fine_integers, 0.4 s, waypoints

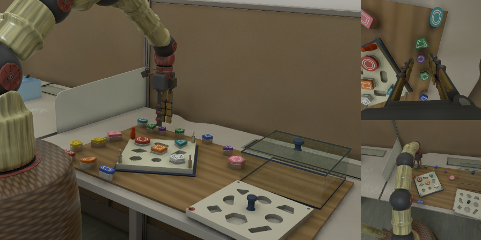R 705 369 72, 0 0 -100, 87 50 -1, 43. Base. Camera -144 -891 564, 57 76 -31, 81 -58 4
70512,36946,7178,-15770,-27159,89,4269,0,0,0

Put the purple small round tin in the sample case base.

70469,36931,4847,-15773,-27157,89,4270,17,-9,-1
